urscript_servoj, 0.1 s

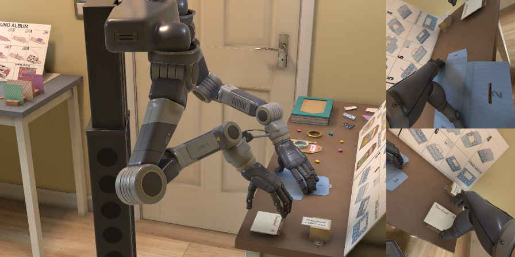R joints -72 -42 36 128 -11 -75 67, 328 -218 62, 2 0 -100, 95 -32 2, 84, tips 15 -3 125, 21 96 125, 4 96 126, -12 96 122, -27 95 107. L joints 50 38 -100 90 42 -45 -24, 445 37 -6, 16 6 -98, -40 91 -1, 96, tips 13 37 106, 20 -130 107, 3 -132 107, -13 -131 105, -31 -124 85. Torso joints 630. Base. Camera 100 -1560 857, 2 92 -38, 100 -2 -1
servoj([-1.2508, -0.7418, 0.6254, 2.2388, -0.1989, -1.3063, 1.1764]) # right
rq_move(33) # right
set_thumb([0.015, -0.003, 0.125]) # right
set_index([0.021, 0.096, 0.125]) # right
set_middle([0.004, 0.096, 0.126]) # right
set_ring([-0.012, 0.096, 0.122]) # right
set_little([-0.027, 0.095, 0.107]) # right
servoj([0.8671, 0.6647, -1.7450, 1.5683, 0.7387, -0.7879, -0.4107]) # left
rq_move(0) # left
set_thumb([0.013, 0.037, 0.106]) # left
set_index([0.020, -0.130, 0.107]) # left
set_middle([0.003, -0.132, 0.107]) # left
set_ring([-0.013, -0.131, 0.105]) # left
set_little([-0.031, -0.124, 0.085]) # left
set_torso([0.630])
set_base([0.000, 0.000, 0.0000])

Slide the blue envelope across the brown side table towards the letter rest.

servoj([-1.2509, -0.7418, 0.6279, 2.2400, -0.1966, -1.3071, 1.1744]) # right
rq_move(34) # right
set_thumb([0.015, -0.002, 0.124]) # right
set_little([-0.028, 0.097, 0.106]) # right
servoj([0.8051, 0.6569, -1.7323, 1.5543, 0.7346, -0.7944, -0.4097]) # left
set_thumb([0.016, 0.036, 0.107]) # left
set_index([0.021, -0.129, 0.108]) # left
set_middle([0.006, -0.130, 0.109]) # left
set_ring([-0.013, -0.130, 0.104]) # left
set_little([-0.031, -0.125, 0.083]) # left
set_base([0.000, 0.000, -0.0002])
